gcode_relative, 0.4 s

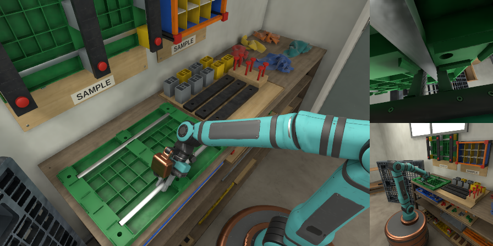R 473 270 24, -8 71 -70, -99 -11 0, 20. Camera 88 510 788, 53 -48 -70, -67 -74 1

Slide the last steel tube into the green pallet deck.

G91 G1 X-0.1 Y-0.2 Z-1.9 A0.3 B0.2 C-0.1 S34.6
